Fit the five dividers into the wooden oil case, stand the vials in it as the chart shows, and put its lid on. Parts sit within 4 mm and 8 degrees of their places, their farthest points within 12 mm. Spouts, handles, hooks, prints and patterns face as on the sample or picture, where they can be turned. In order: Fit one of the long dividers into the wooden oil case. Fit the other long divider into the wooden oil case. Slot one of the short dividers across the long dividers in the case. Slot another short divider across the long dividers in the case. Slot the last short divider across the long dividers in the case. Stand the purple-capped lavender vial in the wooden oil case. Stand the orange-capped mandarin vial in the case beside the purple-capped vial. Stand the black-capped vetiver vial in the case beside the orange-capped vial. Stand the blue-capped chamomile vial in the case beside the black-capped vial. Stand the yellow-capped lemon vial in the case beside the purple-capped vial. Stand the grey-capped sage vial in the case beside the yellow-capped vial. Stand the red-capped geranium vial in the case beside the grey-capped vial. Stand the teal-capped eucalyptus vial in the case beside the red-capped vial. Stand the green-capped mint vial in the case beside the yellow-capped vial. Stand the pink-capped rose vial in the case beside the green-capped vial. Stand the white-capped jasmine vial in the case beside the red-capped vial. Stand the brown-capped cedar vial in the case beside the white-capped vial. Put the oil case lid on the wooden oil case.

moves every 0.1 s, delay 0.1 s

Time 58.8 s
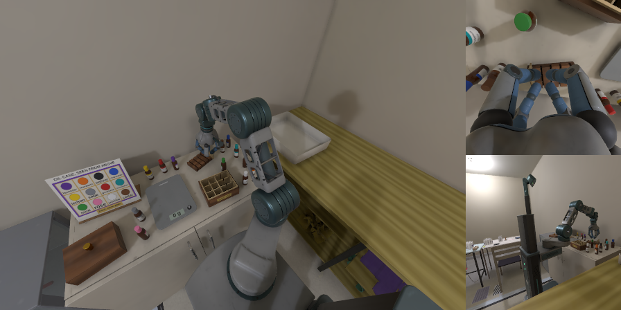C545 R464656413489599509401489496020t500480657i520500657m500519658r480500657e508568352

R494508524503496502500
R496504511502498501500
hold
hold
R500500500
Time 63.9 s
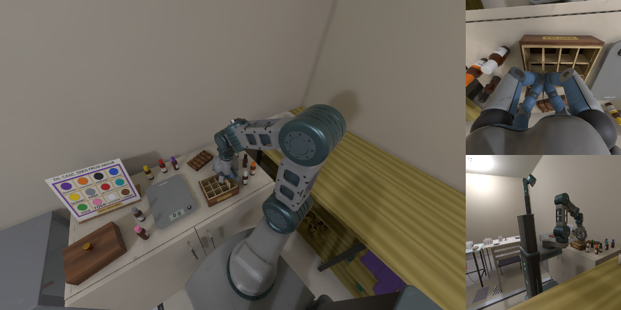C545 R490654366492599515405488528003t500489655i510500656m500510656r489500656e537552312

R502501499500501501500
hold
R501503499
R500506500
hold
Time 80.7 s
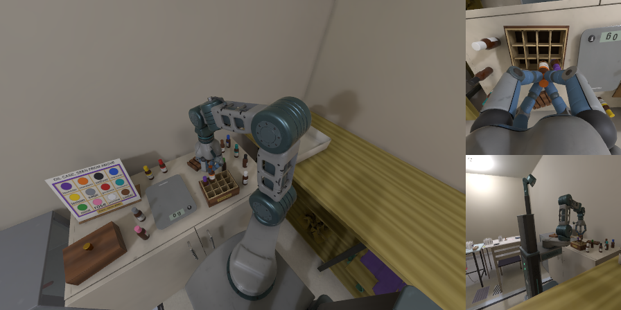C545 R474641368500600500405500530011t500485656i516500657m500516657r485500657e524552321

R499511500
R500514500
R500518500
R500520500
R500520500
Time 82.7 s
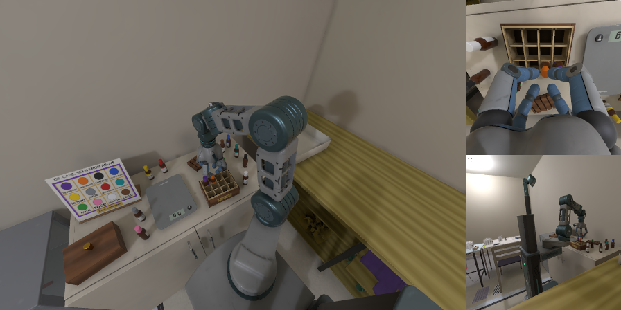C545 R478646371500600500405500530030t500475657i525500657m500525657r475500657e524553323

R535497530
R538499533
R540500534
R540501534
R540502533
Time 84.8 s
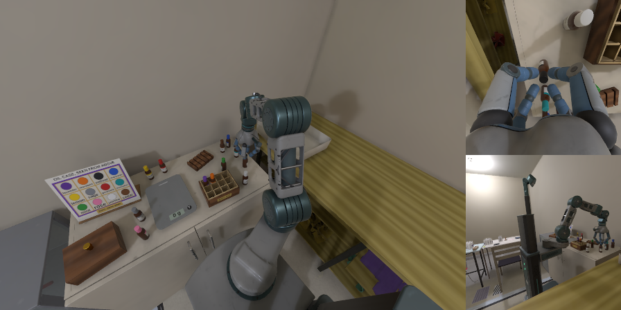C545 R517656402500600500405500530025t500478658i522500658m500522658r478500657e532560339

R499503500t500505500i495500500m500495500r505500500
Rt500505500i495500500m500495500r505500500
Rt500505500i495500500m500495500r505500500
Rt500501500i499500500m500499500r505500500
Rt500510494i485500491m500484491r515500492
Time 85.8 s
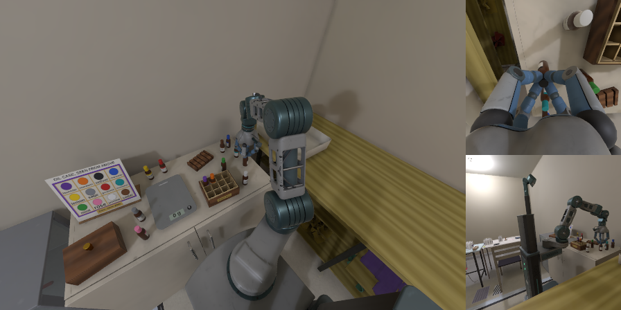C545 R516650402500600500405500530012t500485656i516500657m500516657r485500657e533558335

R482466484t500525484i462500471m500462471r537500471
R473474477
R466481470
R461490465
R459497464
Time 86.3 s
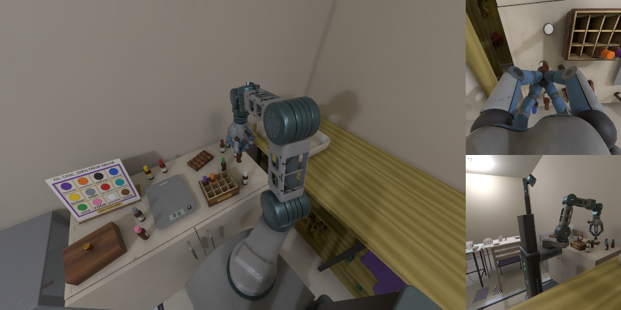C545 R503636390500600500405500531012t500485656i516500657m500516657r485500657e531553324

R460504464
R461508465
R468510471
R478510481
R488508490
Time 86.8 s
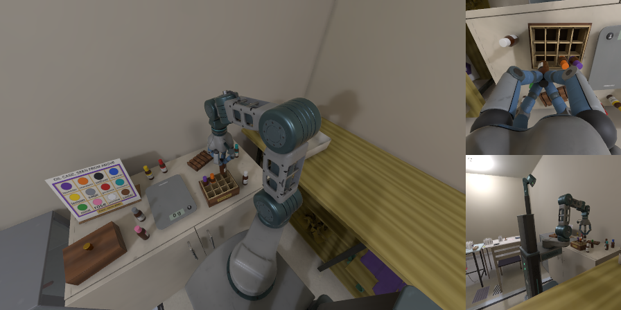C545 R484639373501600500405500530012t500485656i516500657m500516657r485500657e527552320

R496504496
hold
hold
hold
R500503501
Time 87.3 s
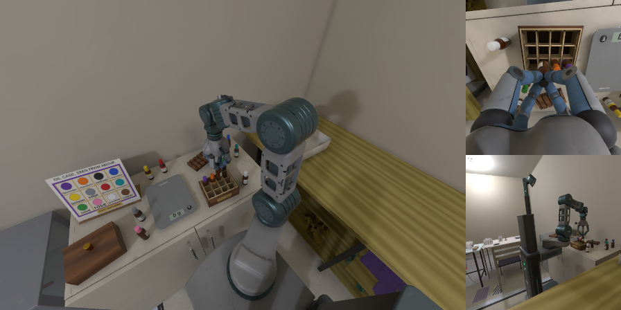C545 R482640372500600500405500530012t500485656i516500657m500516657r485500657e527552320

R499507501
R499511501
R499514500
R500518499
R501520500
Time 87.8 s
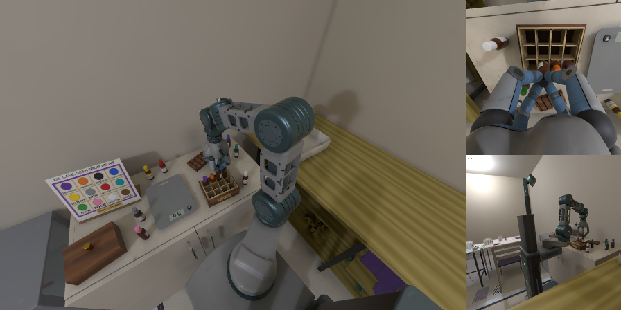C545 R482646372500600500405500530012t500485656i516500657m500516657r485500657e525552322

R501520500
R500518500t500519489i470500480m501470479r530500479
R500512500t500507496i489500494m500489494r511500494
R500506500t500499500i501500500m500501500r499500500
Rt500497500i503500500m500503500r497500500
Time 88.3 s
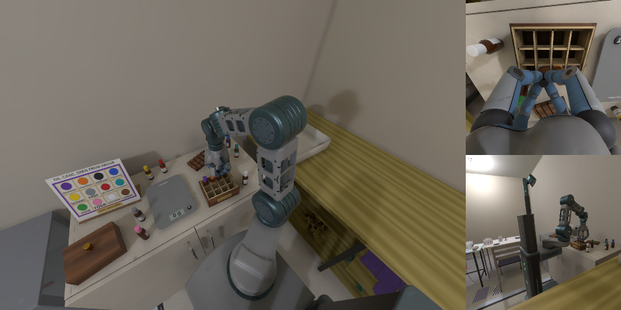C545 R482654372500600500405500530013t500484657i516500657m500517657r484500657e523553325

Rt500496500i504500500m500504500r496500500
hold
R500500500
hold
Rr499500500
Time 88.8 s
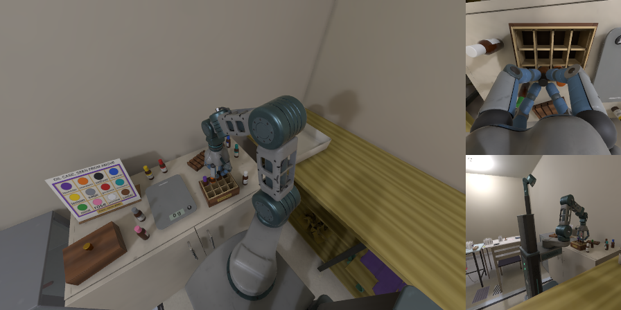C545 R482654372500600500405500530022t500480657i521500657m500521657r480500657e523553325

R500494500t500499500i501500500r499500500
R500486500t500496500i504500500m500504500r496500500
R500481502t500495500i504500500r496500500
R500481506500499500500t500496501r496500500
R503486519i502500500m500502500
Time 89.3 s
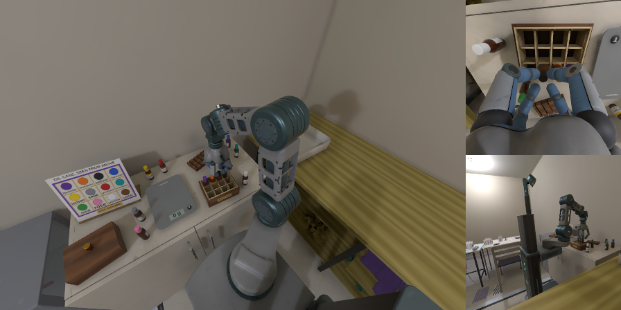C545 R482649373500600500405500530029t500476657i524500657m500524657r476500657e525553323

R505492534500498500500e495506518
R506497546500497500500
R508498552500497500500
R507499555500498500500
R507500556501497500500
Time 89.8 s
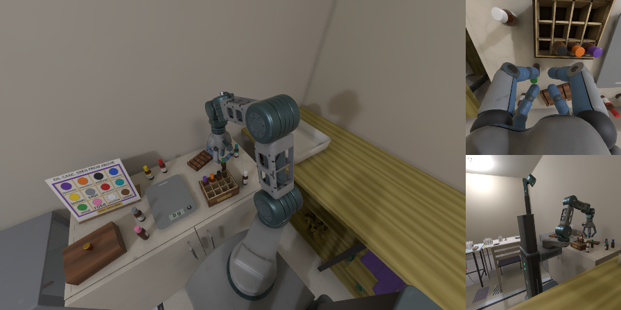C545 R485645393500600499404500526032t500475658i525500657m500525657r475500657e520557337

R508501556501497500500
R508501555501497500500
R507502555501497500500
R507503555501497500500
R507503555501497500500
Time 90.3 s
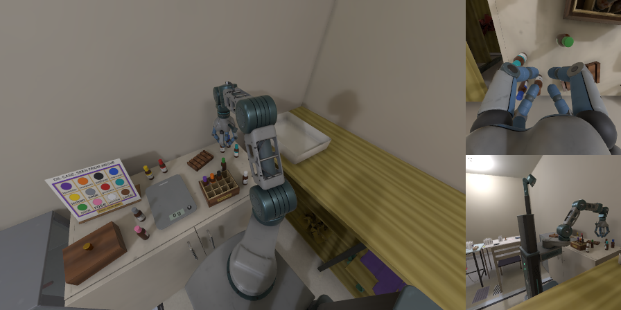C545 R489645422500600499402500521032t500475658i525500657m500525657r475500657e513569358

R506504553501498500500
R505505541501498500500
R503506527
R501503513
R500501505
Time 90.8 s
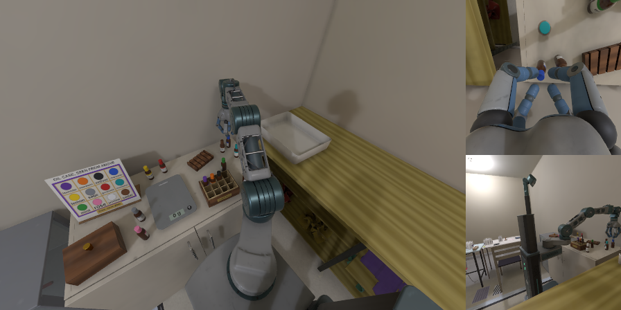C545 R493648443500600499402500518032t500475658i525500657m500525657r475500657e509584373

hold
R500499500501500500500
R499500500
hold
R500502500
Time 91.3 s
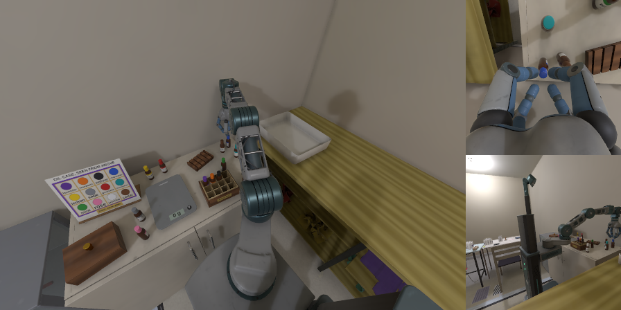C545 R492648444500600500402500517032t500475658i525500657m500525657r475500657e508584373

R500507501
R500513501
R500518501
R500518501t500505500i496500500m500495500r505500500
R500513500
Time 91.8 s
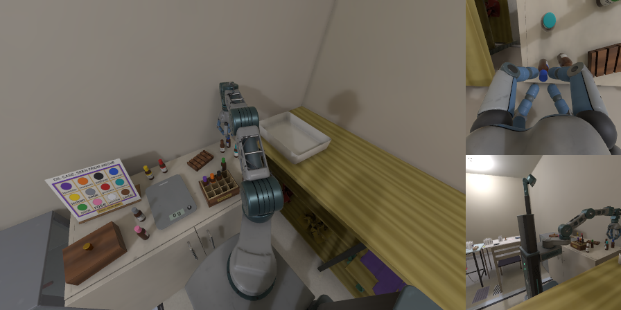C545 R493655444500600500402500518030t500476658i525500657m500525657r475500657e509585374

R499506500t500505500i496500500
R500502499t500506500i496500500m500495500r505500500
Rt500505500i496500500m500495500r505500500
R500500500t500506500i496500500r505500500
Rt500501499i496500500m500501500r505500500
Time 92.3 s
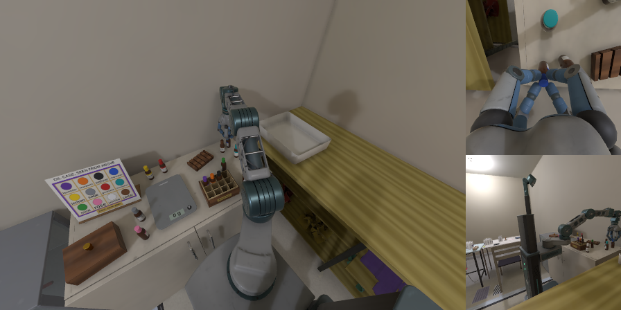C545 R492657444500600500402500517016t500483658i519500657m500518658r482500658e509585374

R500499500t500500499i496500500m500500499r500500499
R500493500t500505498i496500498m500493497r506500497
R500484500t500516492i480500488m500477488r521500487
R500468498t500522488i471500481m500469481r531500480
R499454495t500522487i470500480m500469480r531500479e500492496
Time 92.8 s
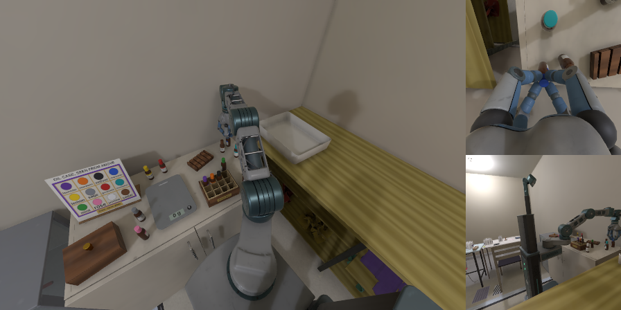C545 R492652444500600500402500517013t500485657i516500657m500517657r484500657e508584373

R500449487500501500500t500524485i468500477m500466476r534500476e501483489
R500453478t500526483i465500473m500463473r537500473e501473481
R499461466499502500500t500527482i463500472m500461471r538500471e502462468
R498469456499502500500
R498479449500503500500
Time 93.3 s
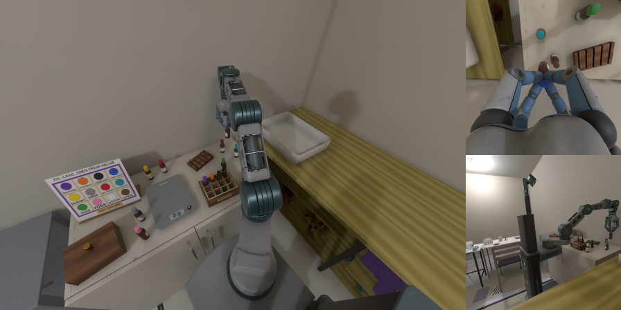C545 R492629433500600500402500519011t500486657i515500656m500516657r485500657e510568360

R499488445500503500500
R499497442499503500500
R498503442499503500500
R498508443499503500500
R498511443499503500500
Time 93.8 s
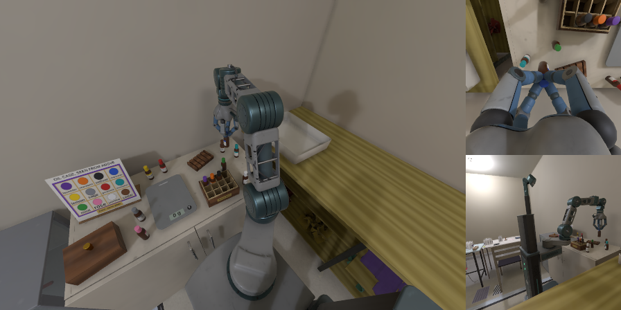C545 R491626401500600501403500525011t500486657i515500656m500516657r485500657e518554333

R498515444498503500500
R499517447498503500500
R499518458499503500500
R499518472
R499518486
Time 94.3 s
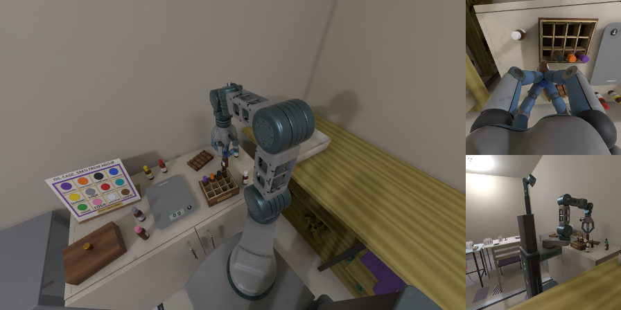C545 R490634378500600501405500530011t500486657i515500656m500516657r485500657e526552317

R499518495
R500512499
hold
Rt500525484i465500473m500463472r536500473
Rt500520489i471499481m500469480r530499481
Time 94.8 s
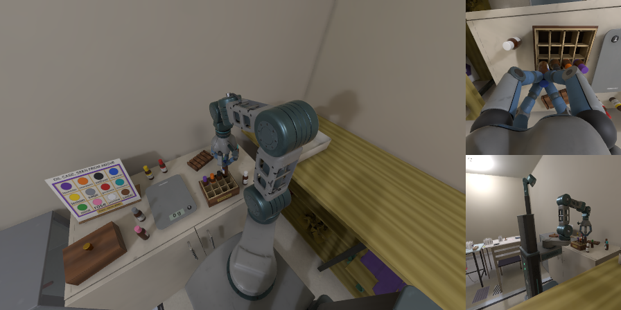C545 R490640376500600500405500530011t500486657i515500656m500516657r485500657e525552317

Rt500519489i473499482m500471481r528499482
R500501500
R500505500i473499482r528499482
R500509500
R499512500
R500515500
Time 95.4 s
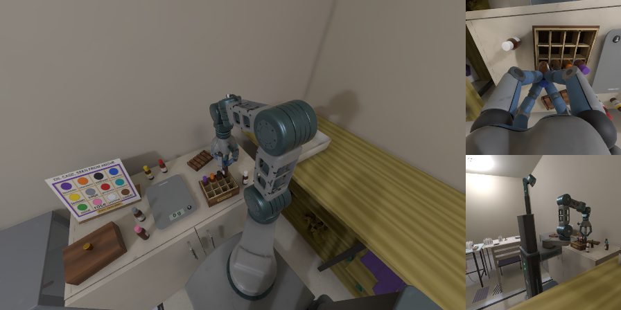C545 R490643376500600500405500530012t500486657i516500656m500516657r485500657e525552318

R500518500
R500520500t500520488i471499480m499469479r530499480
R500520500t500523486i468499477m499466476r533499477
R500516500t500514492i479499487m500478487r521499487
R500510500t500502499i496500498m500496498r504500498
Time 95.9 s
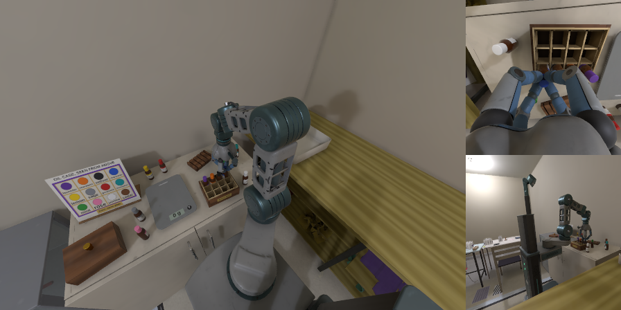C545 R490652376500600500405500530012t500486657i516500656m500516657r485500657e522552322

R500505500t500498500i502500500m500502500r498500500
Rt500496500i504500500m500504500r496500500
Rt500496500i504500500m500504500r496500500
hold
Rt500497500i501500500m500501500
